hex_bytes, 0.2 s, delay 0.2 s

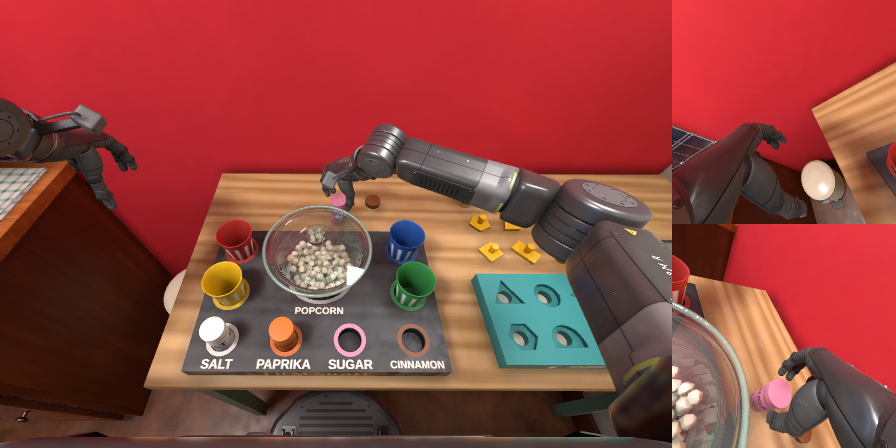R 8 504 477, 0 100 0, -60 0 80, 52, tips 15 13 124, 24 80 126, 7 80 125, -10 41 62, -22 40 55. L -398 364 383, 0 100 0, 17 0 -99, 86, tips 15 3 125, 24 -98 125, 6 -97 125, -10 -40 66, -21 -39 59. Base. Head 0 52. Camera 1472, 0 79 62, 100 0 0

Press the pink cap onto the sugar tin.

7FF80079A80080080072C80080080080080080080080080080180080E8008008008008008008008008001C4800800800800800800800800800800800800800800800800800800800800
